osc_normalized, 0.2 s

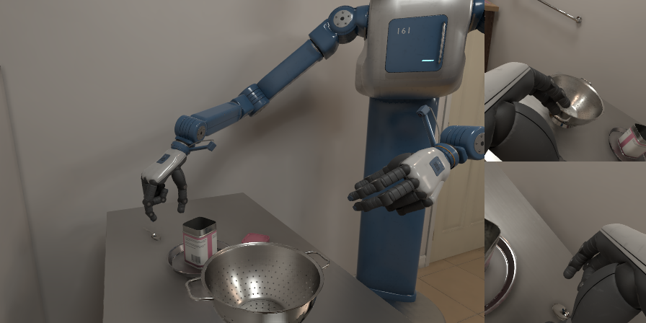R 726 -693 956, 0 1 -100, 92 -39 -1, 50, tips 22 15 177, 22 111 175, 9 61 106, -14 57 94, -30 55 85. L 721 -132 1086, 0 -85 -53, -100 1 -1, 98, tips 21 -7 177, 34 -126 178, 9 -126 178, -14 -57 94, -30 -55 85. Camera 1475 -118 1324, -90 -38 -22, -39 92 -1

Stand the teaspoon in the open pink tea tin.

[-0.090, -0.224, -0.097, 0.006, -0.006, -0.054, 0.43, 0.000, 0.032, -0.039, 0.010, -0.042, -0.075, 0.000, 0.000, 0.000, 0.000, 0.000, 0.000, 0.000, 0.000, 0.000, 0.000, -0.001, 0.000, 0.000, 0.000, 0.000, -0.44, 0.000, 0.000, 0.000, 0.000, 0.000, 0.000, 0.000, 0.000, 0.000, 0.000, 0.000, 0.000, 0.000, 0.000, 0.000]
